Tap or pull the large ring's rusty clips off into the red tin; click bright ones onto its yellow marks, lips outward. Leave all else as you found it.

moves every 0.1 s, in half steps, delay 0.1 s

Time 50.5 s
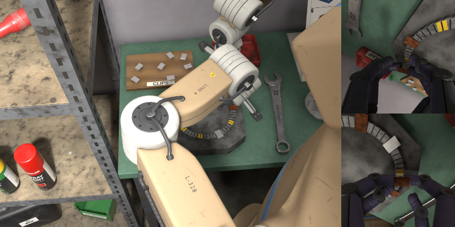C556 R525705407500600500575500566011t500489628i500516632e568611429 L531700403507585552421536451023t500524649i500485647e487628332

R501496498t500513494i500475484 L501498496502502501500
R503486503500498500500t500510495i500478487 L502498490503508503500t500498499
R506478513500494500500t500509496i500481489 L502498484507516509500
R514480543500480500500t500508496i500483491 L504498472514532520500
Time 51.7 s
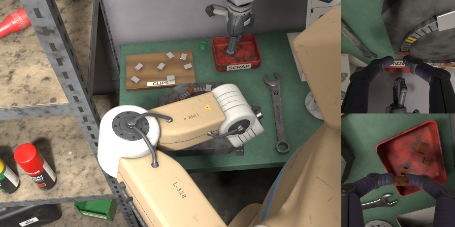C556 R536703445500600500532500595012t500487630i500516632e585609439 L533701391509574566400509504014t500516646i500485647e479627326

R504532508t500499500i500501500e490524503
R501520496503498499500t500497500i500503500e493518502
Rt500495500i500504500e496510501
Rt500490500i500508498
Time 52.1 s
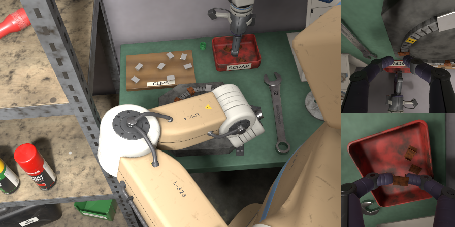C556 R538710450500600500524500597018t500484631i500518633e585614440 L533701391509574566400509504014t500516646i500485647e479627326

Ri500506498
Rt500496499i500503498
hold
hold
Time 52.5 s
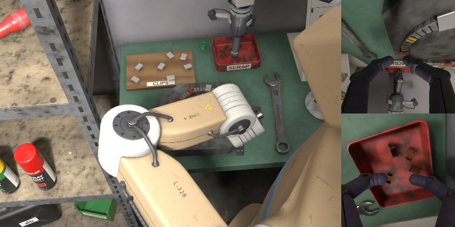C556 R538710450500600500524500597032t500476630i500524631e585614440 L533701391509574566400509504014t500516646i500485647e479627326

hold
hold
R501484496
R500470494500502500500
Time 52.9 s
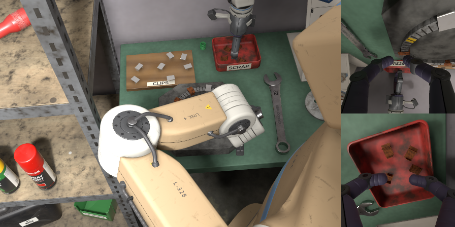C556 R538710450500600500524500597031t500476630i500524630e585614440 L533701391509574566400509504014t500516646i500485647e479627326

R496458477500514500500
R493452455500526500500
R490466433500540500500
R487482419500550500500
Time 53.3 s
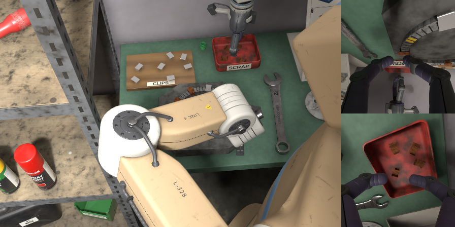C556 R537703446500600500533500594031t500476630i500524630e586610439 L533701391509574566400509504014t500516646i500485647e479627326

R488494410500554500500
R486498410500556500500e469502487
R486498410500556500500
R486496410498556499500
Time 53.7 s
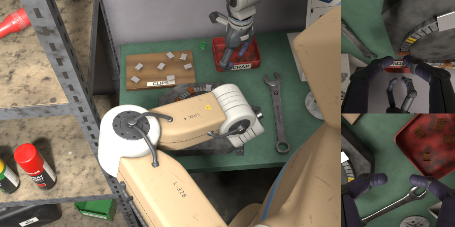C556 R534701428500600501567499574031t500476630i500524630e582610437 L533701391509574566400509504014t500516646i500485647e479627326

R487498408498556499500e458498476
R487498412500554500500e454490468
R487500419500552500500e456496469
R489506430497544501500
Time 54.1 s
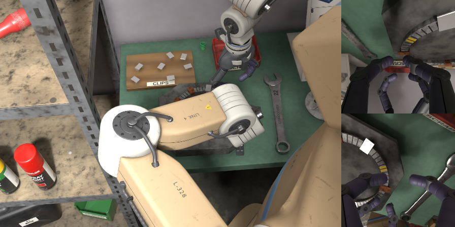C556 R531701408500600501591499541031t500476630i500524630e573609432 L533701391509574566400509504014t500516646i500485647e479627326

R495514456498528499500
R497518478500514500500
R501512492
hold
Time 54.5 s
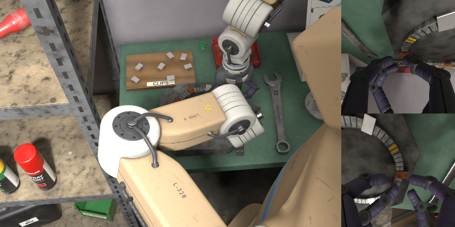C556 R529704398501600500598499519031t500476630i500524630e567611428 L533701391509574566400509504014t500516646i500485647e479627326

hold
hold
R505496493500506500500 L502498494500504500500
R508496490500510500500 L503498491500506500500
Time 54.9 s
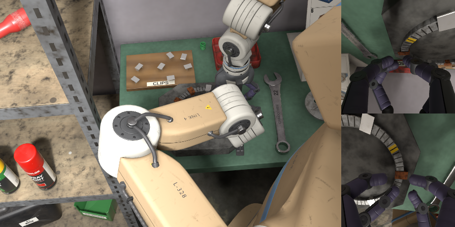C556 R530705398500600500598500518031t500476630i500524630e567612428 L533701391509574566400509504014t500516646i500485647e479627326

R507498492500508500500 L503496491500506500500
L503496492500506500500
L502496494
hold
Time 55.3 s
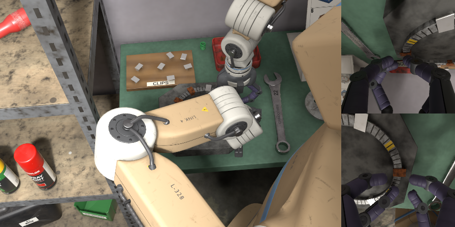C556 R531705397500600500599500513031t500476630i500524630e567612428 L534701390512574566401509509014t500516646i500485647e477627325

hold
R501510496 L501498498
R501522496 L501500498
R501522498
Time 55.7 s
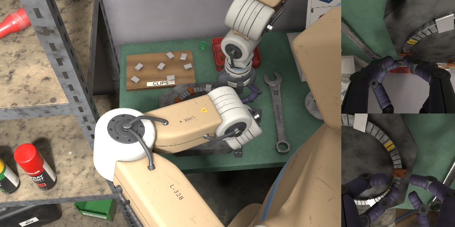C556 R531706397500600500599500513031t500476630i500524630e566613428 L534701389513574566401509509014t500516646i500485647e477627325

R501518498t500502500
R501514498t500506499i500494498
R501508498t500502500i500497500
Rt500505498i500492497
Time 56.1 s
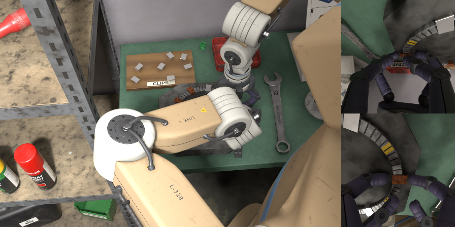C556 R531711397500600500599500513028t500479629i500523630e565616428 L534702389513574566401509509014t500516646i500485647e477628325

Rt500509496i500486493
Rt500511495i500483491
Rt500511495i500483491
Ri500482490
